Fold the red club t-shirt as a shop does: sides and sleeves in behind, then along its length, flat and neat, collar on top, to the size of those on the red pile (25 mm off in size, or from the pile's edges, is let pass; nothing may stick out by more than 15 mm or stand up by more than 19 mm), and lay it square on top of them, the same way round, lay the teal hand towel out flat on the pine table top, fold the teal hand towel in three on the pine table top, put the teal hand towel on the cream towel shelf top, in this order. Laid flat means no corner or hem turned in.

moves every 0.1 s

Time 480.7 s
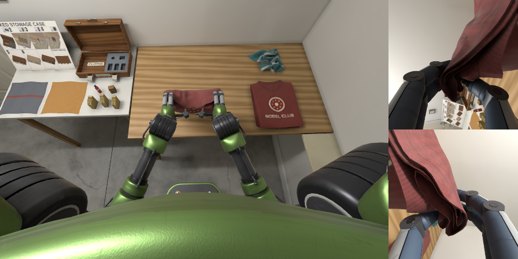C568 R526669360498524597499403524003t500489647i512509648m488510648e563654234 L474669359498524597501597476000t500511646i512493647m488494648e437655233 E499568

hold
hold
hold
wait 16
B502496496
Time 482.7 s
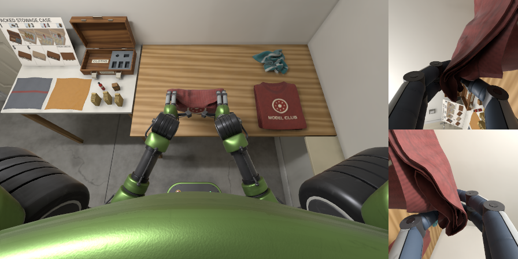C568 R528669360500524597500403524003t500489647i512509648m488510648e563654233 L476669360500524597500597476000t500511646i512493647m488494648e437655234 E500568

B507487484
B515474469
B521461454
B526452444
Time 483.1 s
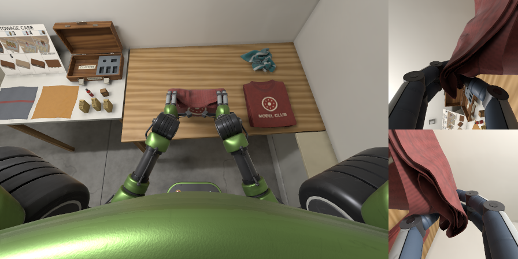C568 R530668361500523597499403523003t500489647i512509648m488510648e567654235 L478669361500524597501597476000t500511646i512493647m488494648e441655237 E500568

B528446438
B529445436
B527448439
B523455447
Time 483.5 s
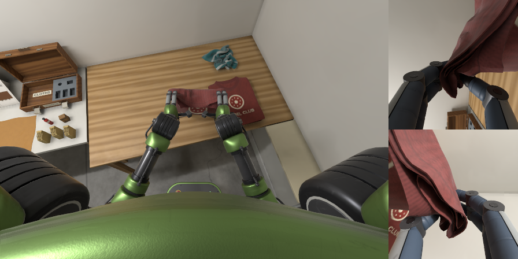C568 R527670359500524597500403524003t500489647i512509648m488510648e562654231 L475669359500525597500597475000t500511646i512493647m488494648e435655232 E500568

Lt500469482 B518465458
B512477472
hold
hold
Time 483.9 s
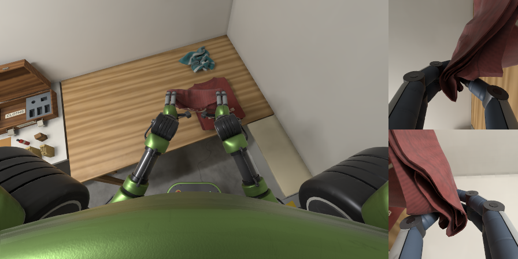C568 R526669359499524597500403524003t500489647i512509648m488510648e561654232 L474669359499524597500597476000t500511646i512493647m488494648e434655233 E500568

hold
hold
hold
hold
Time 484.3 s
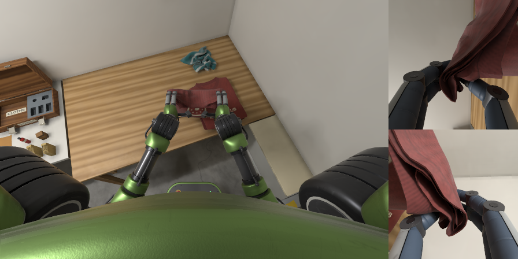C568 R529669360500524597499403524003t500489647i512509648m488510648e565654233 L476669360500524597501597476000t500511646i512493647m488494648e439655235 E500568

hold
hold
hold
hold
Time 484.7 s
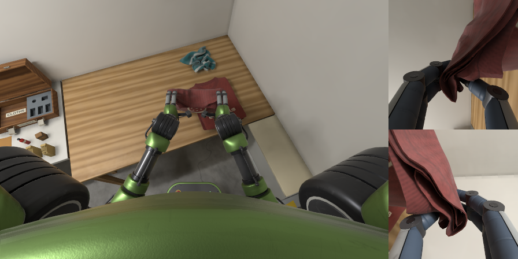C568 R528669360500524597500403524003t500489647i512509648m488510648e563654232 L475669360500524597500597476000t500511646i512493647m488494648e436655234 E500568

hold
hold
hold
hold
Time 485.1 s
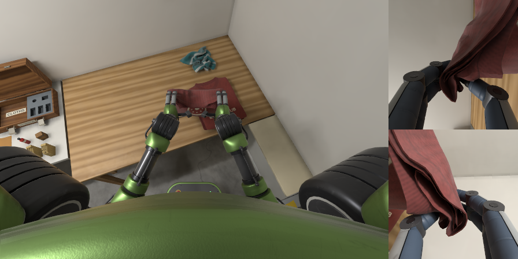C568 R528669360500524597500403524003t500489647i512509648m488510648e564654233 L476669360500524597500597476000t500511646i512493647m488494648e437655235 E500568

hold
hold
hold
hold
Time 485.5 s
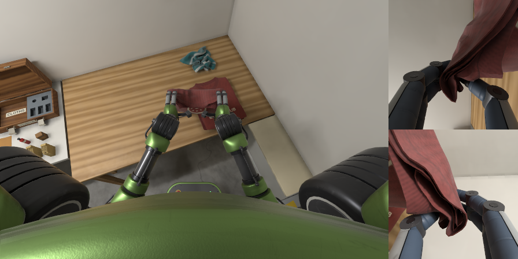C568 R528669360500524597500403524003t500489647i512509648m488510648e563654233 L476669360500524597500597476000t500511646i512493647m488494648e437655234 E500568

hold
hold
hold
hold
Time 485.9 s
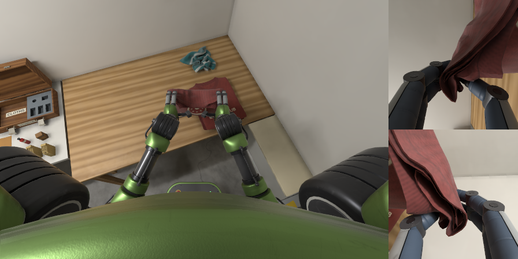C568 R528669360500524597500403524003t500489647i512509648m488510648e563654233 L476669360500524597500597476000t500511646i512493647m488494648e437655234 E500568

hold
hold
hold
hold
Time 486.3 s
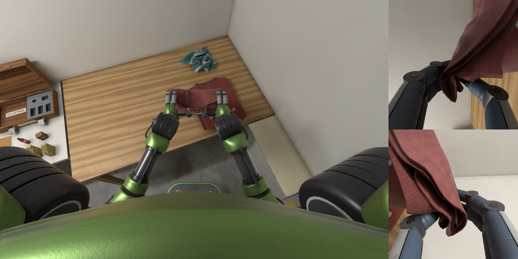C568 R528669360500524597500403524003t500489647i512509648m488510648e563654233 L476669360500524597500597476000t500511646i512493647m488494648e437655234 E500568

hold
hold
hold
hold
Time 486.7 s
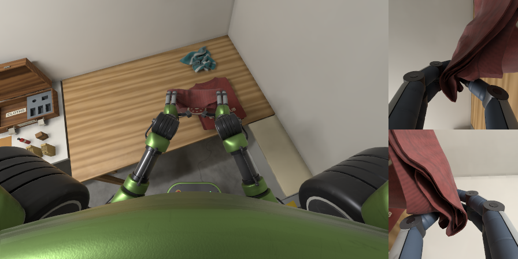C568 R528669360500524597500403524003t500489647i512509648m488510648e563654233 L476669360500524597500597476000t500511646i512493647m488494648e437655234 E500568

R503499499 L503499498
R507499499500499500500 L507499496500499500500
R512499499499498500500 L512499494499498500500
R516499498499497500500 L517499493499497500500
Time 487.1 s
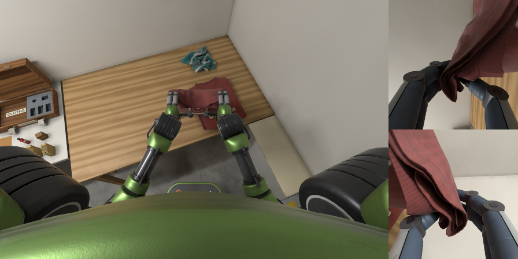C568 R530669360499524597499403524003t500489647i512509648m488510648e563654232 L478669359499525597501597475000t500511646i512493647m488494648e437655235 E500568

R520499498499496500500 L520499492499496500500
R522499498499496500500 L523499491499496500500
R523498499499496500500 L523499491499496500500
R523499498499496500500 L524499490499496500500
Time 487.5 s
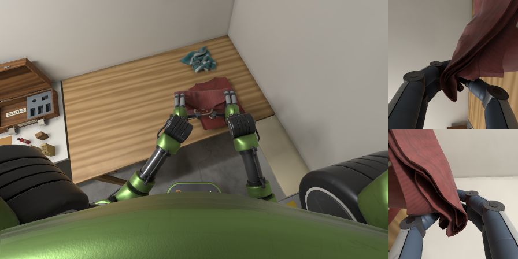C568 R537669360494526596498403526003t500489647i512509648m488510648e561654228 L485669356494526596502597474000t500511646i512493647m488494648e437656240 E500568

R523499498499495500500 L524499491499495500500
R523499498498495500500 L524499490498495500500
R523499499499496500500 L523499491498495500500
R523499499499496500500 L524499490498496500500
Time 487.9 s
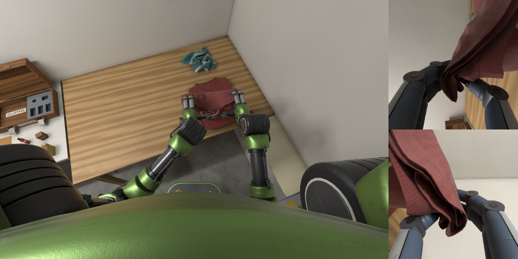C568 R544669360489527596497404527003t500489647i512509648m488510648e557653227 L493669354489527596503596473000t500511646i512493647m488494648e440656245 E500568

R523499499499496500500 L524499491499496499500
R523498499498496499500 L524499490499496499500
R522498499498496499500 L524499491499496499500
R522499498499496499500 L524499490498496500500
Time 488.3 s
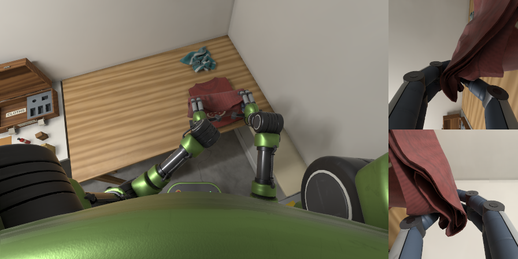C568 R553669360484529594495404529003t500489647i512509648m488510648e553654228 L502669350483529594506596471000t500511646i512493647m488494648e445656250 E500568

R522499498499496500500 L524499491498496500500
R522499498499495500500 L524499490499495500500
R522499499499495500500 L524499490499495500500
R522499499499495499500 L524499490499495500500
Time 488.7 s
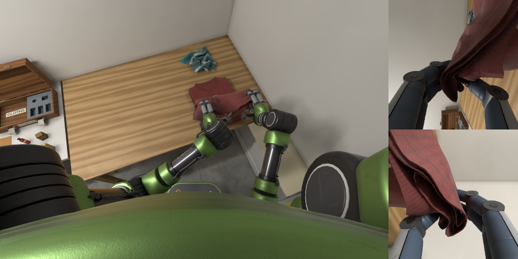C568 R561669359478530593493405530003t500489647i512509648m488510648e550654232 L510669347478530593507595470000t500511646i512493647m488494648e452656254 E500568

R522499498498496499500 L524499491498496499500
R522498498498496499500 L523499491498496499500
R522499498498496500500 L524499491499496499500
R521498499499496500500 L523499491499496500500
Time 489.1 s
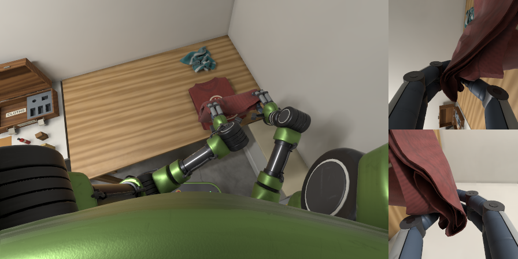C568 R569669359473533591490405531003t500489647i512509648m488510648e549655237 L519669345473532591509595469000t500511646i512493647m488494648e459655258 E500568

R520499498499496500500 L522499491499496500500
R518499499499496499500 L520499492499496500500
R514499498499497499500 L516499493499497499500
R510499499 L512499495499498499500m500526485
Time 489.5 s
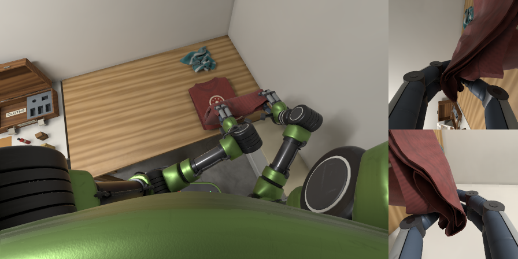C568 R575669359469534589489406532003t500489647i512509648m488510647e550656242 L526669342469533589511594469000t500511646i512493647m488494648e466653260 E500568

R505498499500499500500 L505499496
hold
R499499498 L499499498
hold
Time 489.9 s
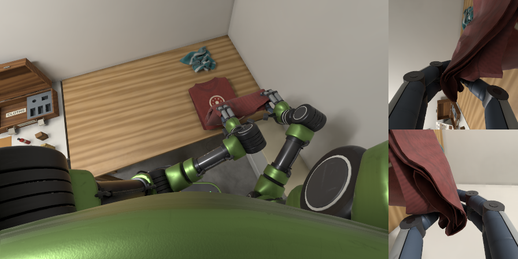C568 R577669359468534588488406532003t500489647i512509648m488510647e551656243 L528669341468534588512594468000t500511646i512493647m488494648e468653261 E500568

hold
R499499499
hold
hold
hold
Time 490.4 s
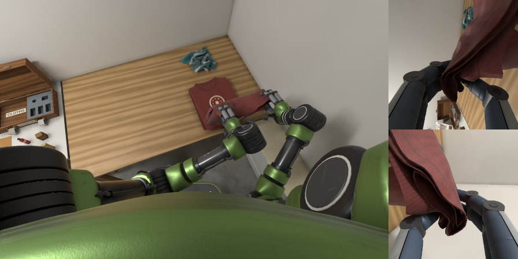C568 R577669359468534588488406532003t500489647i512509648m488510647e551656243 L528669341468534588512594468000t500511646i512493647m488494648e468653261 E500568

hold
hold
R500500496 L500500496
R502501492 L501501492
R503502487 L503503487
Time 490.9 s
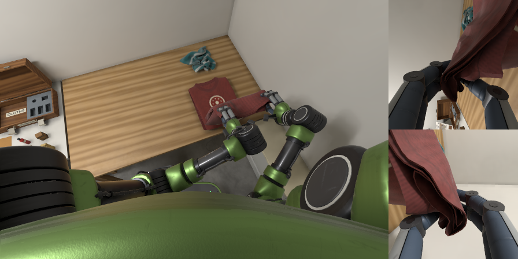C568 R578669358468534588488406532003t500489647i512509648m488510647e550656243 L529669340468534588512594468000t500511646i512493647m488494648e468653260 E500568

R504504484499500500500 L504504484
R505505482 L505506482499500500500
R505507482499500499500 L506507482
R505509484498500499500 L505509485498499499500
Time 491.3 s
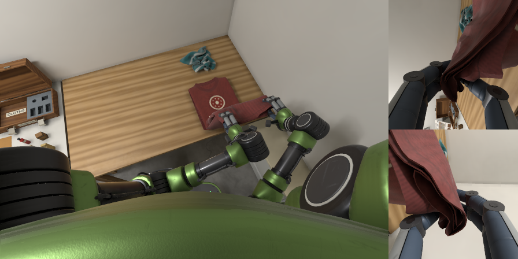C568 R580671352468535588488406533003t500489647i512509648m488510647e548656240 L531672334468535588512594467000t500511646i512493647m488494648e468653259 E500568

R504510487 L504510487498500499500
R502510492498500499500 L502511492498500499500
R500511495498500499500 L500512495498500499500
R499514497497500499500 L499514497497500499500
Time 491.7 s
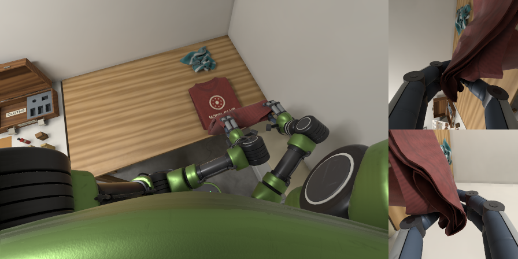C568 R581676350468538587487407535003t500489647i512509648m488510647e546655239 L532676332468537587513593465000t500511646i512493647m488494648e468653259 E500568

R499516498497500499500 L499516498496500498500
R499517499496500498500 L499517499496500498500
R499516499496500498500 L499516499496500498500
R499513500496500498500 L498513499496500499500
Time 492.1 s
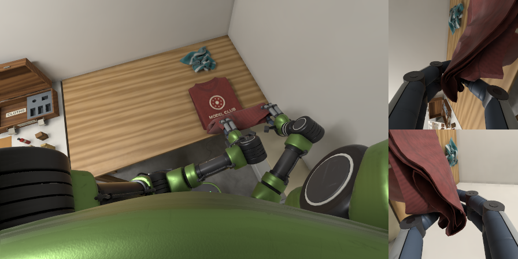C568 R581682350469542585485409539003t500489647i512509648m488510647e547655239 L532682332469542585515591460000t500511646i512494647m488494648e467653259 E500568

R498510500496500499500 L498509500497500499500
R497505503497500499500 L497506503497500499500
R495503507497500499500 L496504507497500499500
R494502513497500498500 L494502513497500499500
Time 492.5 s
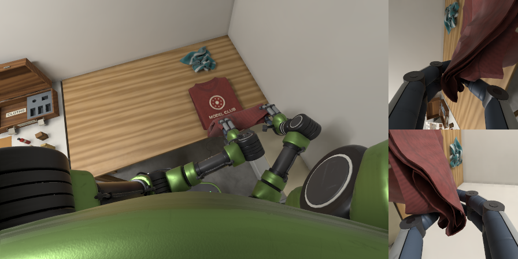C568 R580685351470546583484411543003t500489647i512509648m488510647e548656240 L531685334469546583516589457000t500511646i512494647m488494648e467653260 E500568

R493501517 L492502517497500498500
R491501520497500499500 L491501520
R491500522497500499500 L490501522498500499500
R490501523497500499500 L490501523497500499500
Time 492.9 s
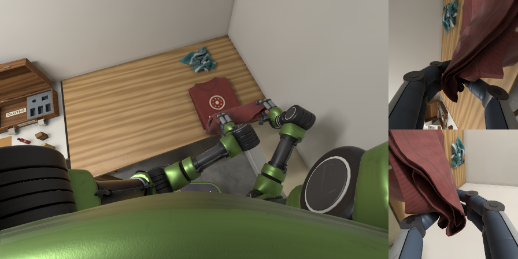C568 R577685359470549582483413546003t500489647i512509648m488510647e552656244 L529685341470549582517587454000t500511646i512494647m488494648e467653262 E500568

R490500524498500499500 L490501523497501499500
R490501523497500499500 L490501523497500499500
R490501522497500499500 L490502522497500499500
R491503520497500499500 L491503520497500499500
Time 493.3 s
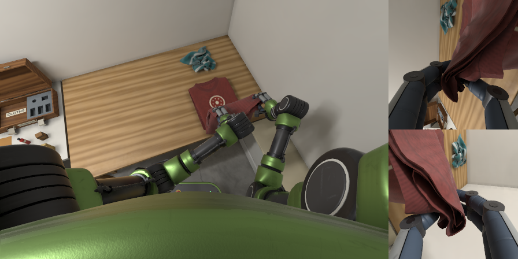C568 R574686367471552580482415549003t500489647i512509648m488510647e555656251 L525686349470553580518585451000t500511646i512494647m488494648e467652265 E500568

R492504519497500499500 L492504519497500499500
R492504518497500499500 L492505518497500499500
R493506517497500498500 L492506518497500499500
R492507517497500498500 L492507517497500498500
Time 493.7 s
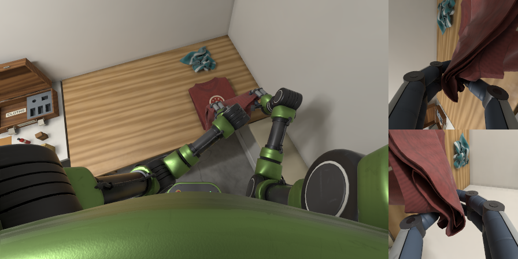C568 R572689374472556578481417552003t500489647i512509648m488510647e557656258 L523689356471556578519583447000t500511646i512494647m488494648e468651268 E500568

R493508517497500498500 L492509517497500498500
R492509517497500499500 L493509517497500498500
R492510517497500499500 L493510517497500499500
R492511517496500499500 L493510517497501499500
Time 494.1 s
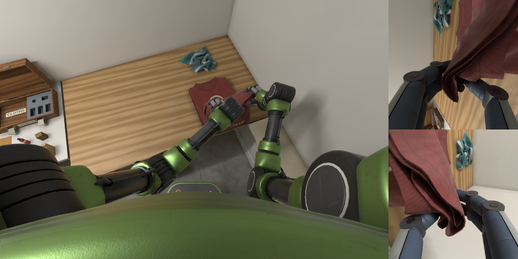C568 R570692379472559576480419555003t500489647i512509648m488510647e559655264 L521692362472559576521581445000t500511646i512494647m488494648e469650271 E500568

R493510517496500499500 L492511516497500499500
R493510516496500499500 L492511516497500498500
R493511515497500499500 L493511516497500498500
R493511515497500498500 L493511515496500499500
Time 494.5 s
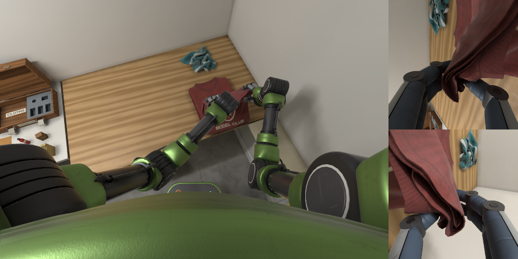C568 R567697386473563573479422559003t500489647i512509648m488510647e559654271 L518697368473563573522578441000t500511646i512494647m488494648e469649275 E500568

R493511514497500498500 L493511514496500499500
R493510515497500498500 L493511514497500499500
R494511514497500499500 L493512514497500498500
R494511514497500499500 L494512514497501499500
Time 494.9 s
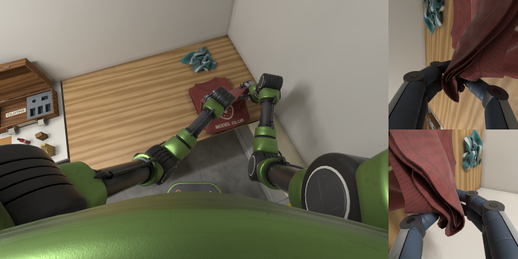C568 R565701392474566571477425562003t500489647i512509648m488510647e560652277 L516701374474566570523575438000t500511646i512494647m488495648e470648279 E500568

R494512513496500499500 L494511514497500499500
R494511513496500499500 L494512513497500499500
R494512513496500499500 L493512513497500498500
R494512513497500498500 L494513513497500498500
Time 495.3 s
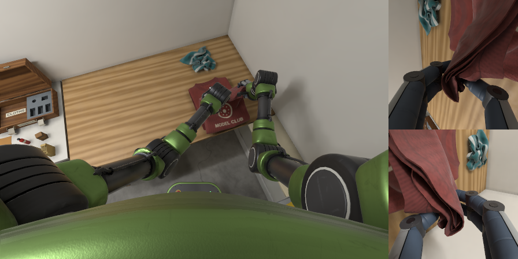C568 R564706397475570567476428565003t500489647i512509648m488510647e560650284 L515706379475569568524572435000t500511646i512494647m488495648e471646283 E500568

R494512513497500498500 L494513513496500498500
R494512511497500499500 L494512512
R495510510497500499500 L494510510497500499500
R496508508 L496509507
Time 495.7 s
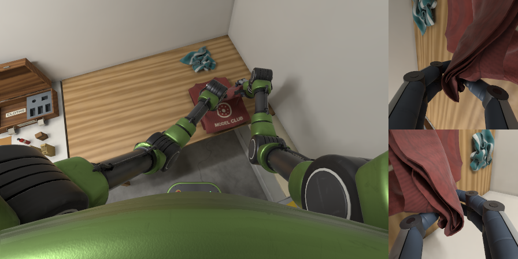C568 R562711401476572565475431568003t500489647i512509648m488510647e560647290 L513711383476572565525569432000t500511646i512494647m488495648e472643288 E500568

R497506505498500499500 L497506505498501499500
L498504502
R498500500
L499499499500500500500
hold
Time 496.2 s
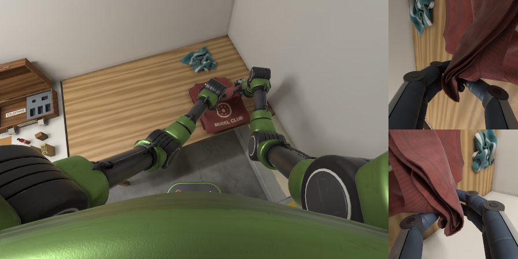C568 R561712402477573564475432569003t500489647i512509648m488510647e560645293 L513712384477573564525568431000t500511646i512494647m488495648e473642290 E500568

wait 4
L498499499
hold
hold
R499499498
L499499498 B501499500
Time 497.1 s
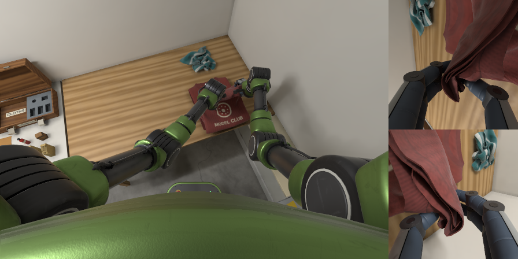C568 R561712402477573564475432569003t500489647i512509648m488510647e560645293 L512712384477573564525568431000t500511646i512494647m488495648e473642290 E500568

R499499497 L499499497
R499499496 L499499496 B502499501
R499499495 L499499496 B503499501
R499499494 L498499495 B504498501
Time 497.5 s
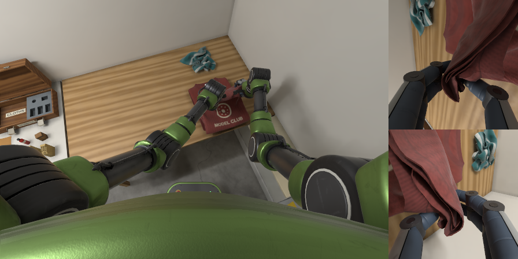C568 R561712401477573564475432569003t500489647i512509648m488510647e560646292 L512712384477573564525568431000t500511646i512494647m488495648e472642290 E500568

R499499493500501500500 L498499494 B505498501
R499499492 L499499492 B506498502
R499499491 L499499491500501500500 B506498502
R498499490 L498500490 B506497502
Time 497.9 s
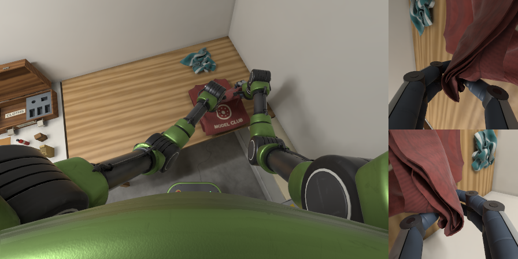C568 R561712399477573564475432569003t500489647i512509648m488510647e559647289 L512712381477573564525568431000t500511646i512494647m488495648e471644287 E500568

R498499489 L498499490 B507496502
R499499487 L498499489 B509496503
R499499488500501500500 L499499489500501500500 B509496503
R499500487 L498499488 B509496503
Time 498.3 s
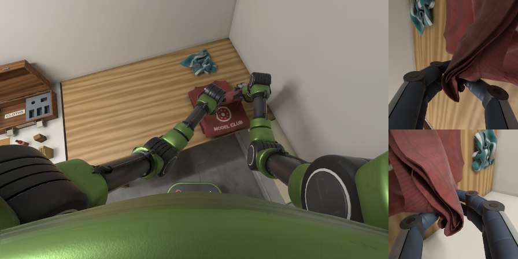C568 R561712395478573564476432569003t500489647i512509648m488510647e559649286 L512712378478573564524568431000t500511646i512494647m488495648e470645284 E500568

R498499487 L498499487 B510496503
R498499484500501500500 L497499485 B511496503
R498498483 L497499486500501500500 B511495504
R498498483 L497500485 B512495504
